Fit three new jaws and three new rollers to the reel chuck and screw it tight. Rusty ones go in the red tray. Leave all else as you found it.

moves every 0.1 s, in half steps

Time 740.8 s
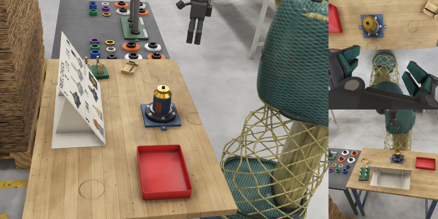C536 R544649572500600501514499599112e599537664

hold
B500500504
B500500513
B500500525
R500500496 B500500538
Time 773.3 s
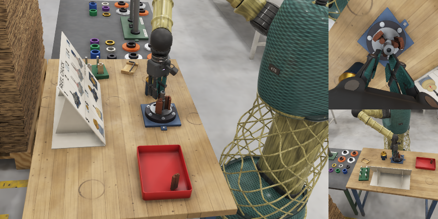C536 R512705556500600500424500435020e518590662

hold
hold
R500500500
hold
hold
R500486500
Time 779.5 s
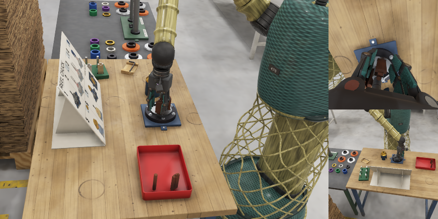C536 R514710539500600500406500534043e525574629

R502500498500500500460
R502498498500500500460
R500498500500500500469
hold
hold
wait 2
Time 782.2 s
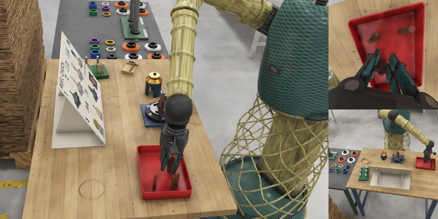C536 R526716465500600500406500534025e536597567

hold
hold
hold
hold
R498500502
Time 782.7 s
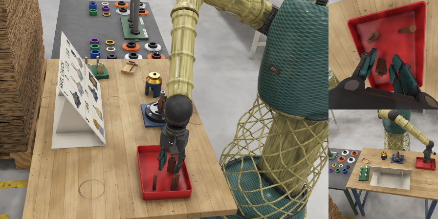C536 R526717465500600500406500534042e535597567

hold
R500500500
R502498498
R502494498
R500478500e497494508
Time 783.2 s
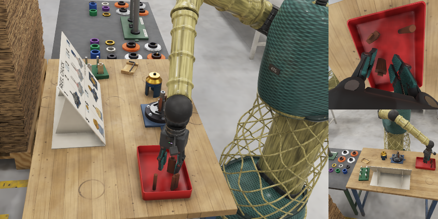C536 R526717465500600500406500534042e536597567

R500456502
R499430510
R497416525500500500497
R491430559e492444565
R487456592500500500494e480450587
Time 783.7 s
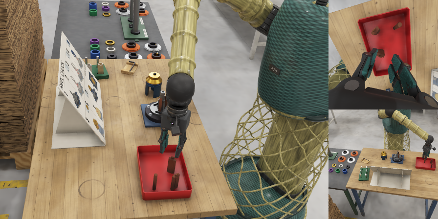C536 R525700471499600500406500534039e535585577

R483476609e479454593
R483484611502500498496e481460595
R485488611e483464595
R483488613502500500497e487468596
R481488615e490470600
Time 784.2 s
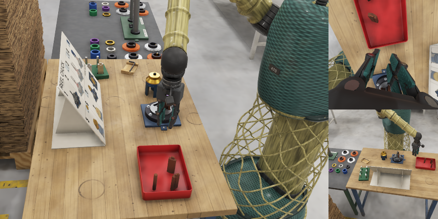C536 R520695501500600499406500534029e531574603

R483488615502500500497e492474602
R483488613e496476601
R483492611e498482601
R483506609e497490593
R485522598e495500579
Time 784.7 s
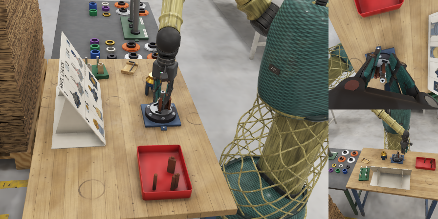C536 R516693532500600499406500534026e530568631

R491542561
R497554525
R498550504
R500534500
R502516502
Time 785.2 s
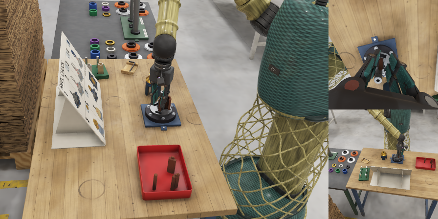C536 R514703540500600500406500534026e527571633

R502504502500500500474
R502500498
hold
R500500498
hold
hold
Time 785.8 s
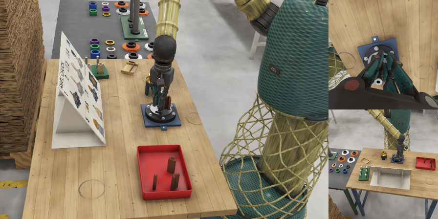C536 R515705540500600501406500534011e527572633

R500486498
R500470496e504492518
R498452486
R496446470
R494462434
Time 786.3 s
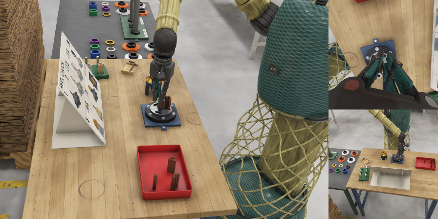C536 R514696537500600500406500534010e529569634

R490484400e495514422
R486502385500500500500e491528406
R486512385e493534402
R487512387e496536402
R486512385e498540402
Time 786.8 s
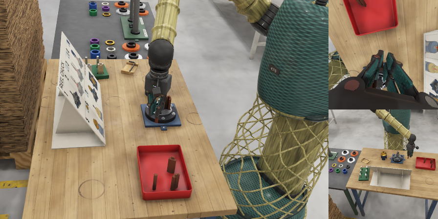C536 R510695508501600501406500534010e527576609

R488512381e502544401
R488516383e507548403
R489526391e507556407
R491540406
R493550440
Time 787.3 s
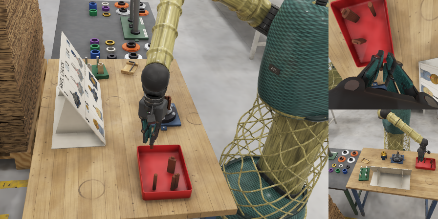C536 R507702478501600501406500534010e529591583

R497552476
R498542496
R500530502
R500516500
R500504500500500500513
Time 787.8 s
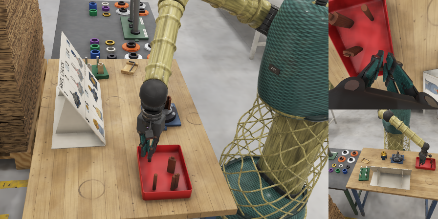C536 R507711474500600500406500534011e529596578

hold
hold
R500500502
hold
hold
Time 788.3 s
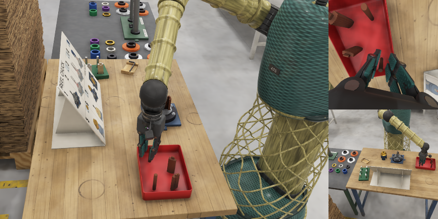C536 R507712475500600500406500534024e528597578

hold
hold
R500476500
R500450504500502500500e502476518
R509432529500510500500e505452540
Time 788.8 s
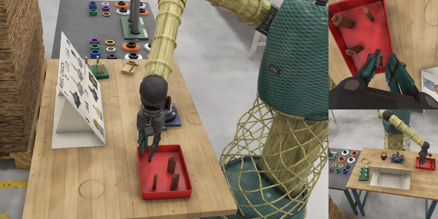C536 R507706475500600500406500534024e529594580

R519434560500520500504e509432557
R526448588500530500500e513422573
R530470605500540500507e515422579
R533482613502546498500e519426578
R534484615502548498504e525426576
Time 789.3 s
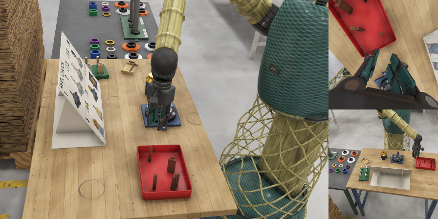C536 R514695499499600499421500561031e533573599

R534486617502550498500e533428573
R534486617502552498503e538430570
R534486617502552498500e542436570
R534484615502550500500e546438569
R534486615502546500500
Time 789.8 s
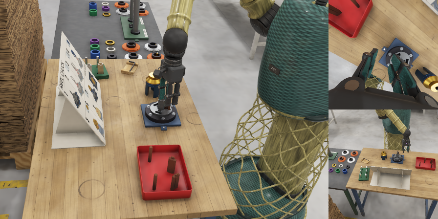C536 R523691530499600499458501591038e544555619

R533496611502540498503
R527532591502532498500
R518568564502522500500e503500488
R508580531
R501572510
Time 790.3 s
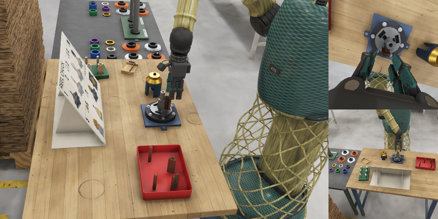C536 R529702551500600499482501598041e548550623

R500554502502502500500
R502536502
R502516498500500500500
R502504498500498500460
R500498498500498500460
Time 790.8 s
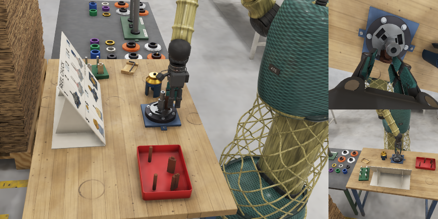C536 R529710551500600500482500598039e546553616

R500498500500500500460
hold
hold
hold
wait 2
R500486500
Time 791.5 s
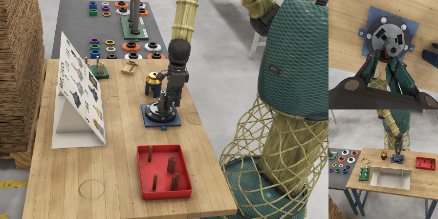C536 R529710551500600500482500598025e546553616

R500470500
R502446500e513480543
R502428500e521474556
R500404500e530468567
R499392494e534466568
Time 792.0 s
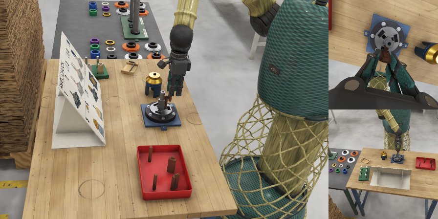C536 R529694551500600500482500598025e551547628

R497400472e527476541
R492426447
R484470415
R481508393
R482528385e472536401
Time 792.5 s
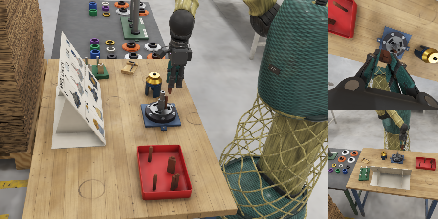C536 R526680534500600501482499598025e553546622

R482530385e471542405
R483530389
R482530385
R482530383
R482530385e486556411
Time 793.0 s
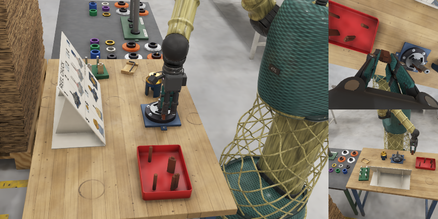C536 R521688503501600501482499598025e548559595

R483530387
R483532387
R483534387
R483540393e494576418
R486562413
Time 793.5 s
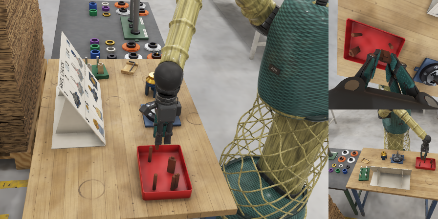C536 R516696473501600501482499598025e545577571

R489580437
R494578464
R499566488
R500546500
R500530502
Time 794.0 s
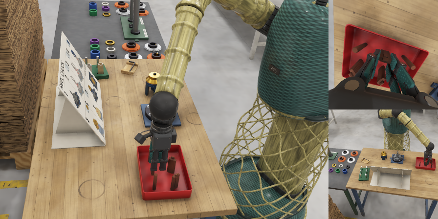C536 R515715464500600500482500598025e544592560

R500514502
R500506502500500500517
hold
hold
hold
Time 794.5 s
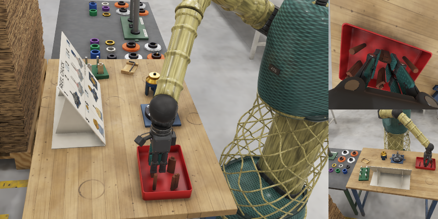C536 R515717464500600500482500598025e544593559

hold
hold
hold
hold
hold
hold
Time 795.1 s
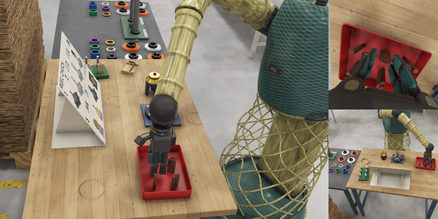C536 R515717464500600500482500598042e544593559

R500476500e499488510
R500448500e500474518
R500416504e507456525
R504400514500500500497e512442535
R508414549
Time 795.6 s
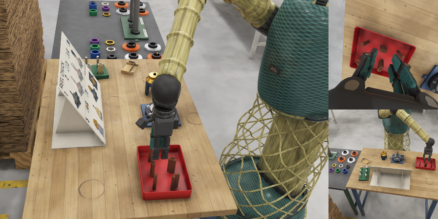C536 R515698466500600500482500598039e545584565

R512440587500500500497
R515464611
R518478619500500498497e497434591
R518486621e495444593
R516488621502500500497e501448591
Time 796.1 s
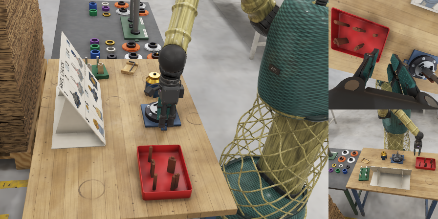C536 R519691497500600499482501598031e546564588

R516488621
R516486621502500498497
R518486621
R516488623e513460595
R516488623e513466597
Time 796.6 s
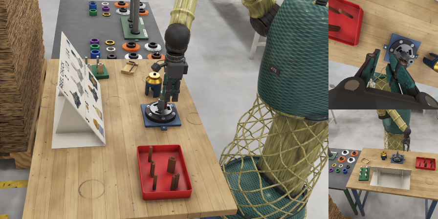C536 R524687530500600499482501598027e549551614

R516494619502500500496e515472593
R516522603e507486562
R512554581e495502525
R505572544e482516486
R502572514e477524460
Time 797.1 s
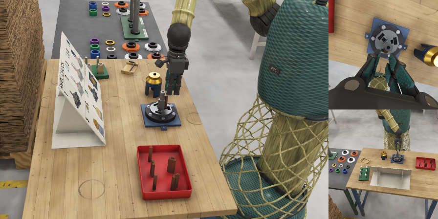C536 R527698551500600499482501598023e549548627

R500556502e483520460
R502536500e489514473
R502518502e494508487
R502506500500500500476
hold
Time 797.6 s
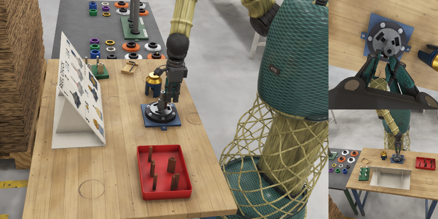C536 R527705551500600500483501598019e546552621

hold
R500498500
hold
hold
R500484498
R500466498
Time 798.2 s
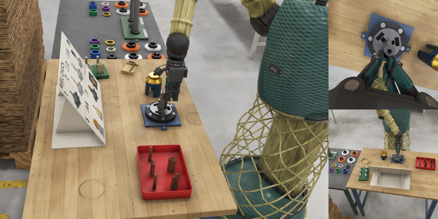C536 R527704551500600500483500598011e547551621

R502442498
R501428490e523476540
R504438451e514488502
R507466409e504504449
R508498382e496518412
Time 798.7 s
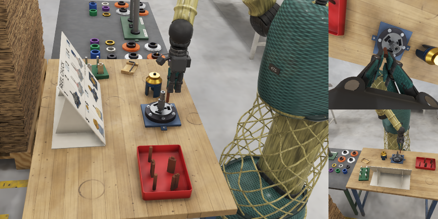C536 R528689541500600500482500598011e551547622

R510516378e490530398
R510524380e492536396
R510526380e494540398
R510526378e496544402
R510526376e501548403
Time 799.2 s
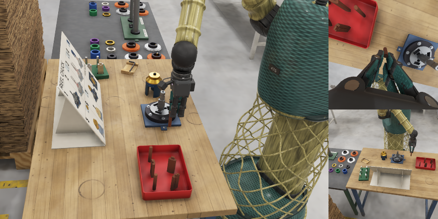C536 R530695508500600501483499598011e549557594

R510532380e501554403
R509540392e501556409
R507550423e500550430
R503556459e496542452
R500548486e493530473
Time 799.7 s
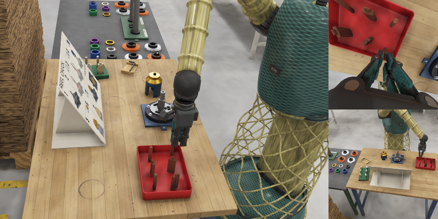C536 R532707483500600500482500598011e549571573

R500532498
R500516500
R500504502500500500513
R500500502
hold
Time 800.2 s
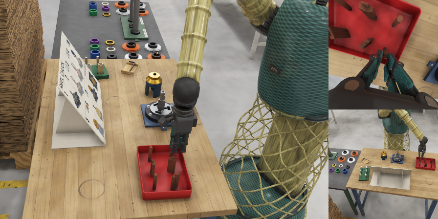C536 R532711483500600500482500598023e548574571

hold
R500500500
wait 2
R500476500
R498450504
R484428520
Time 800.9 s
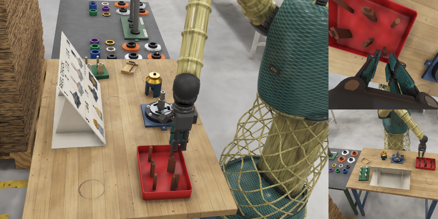C536 R532706483500600500482500598024e549571573

R466424540500502500500e495460561
R443440563500506500500e481468575
R427464581502506500500e473478578
R422478590502506500500e471486578
R422480590500508500500e473488578
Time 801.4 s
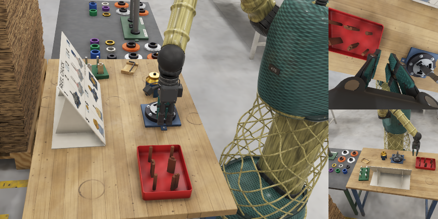C536 R519693499500600500486500599024e545563593

R422478590500508500500e475490577
R422480592502508500500e477492575
R422482590502510500500e479496575
R420480590502510502500e483498575
R422480590500510502500
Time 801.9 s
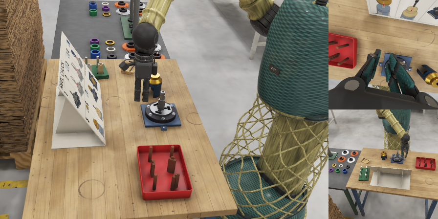C536 R495687526500600500495500600024e538561615

R422480590500510500500
R422480590502510500500e486504566
R422480590502510500500e488506566
R422480590502510502500e489506562
R422480590502512502500e489508560
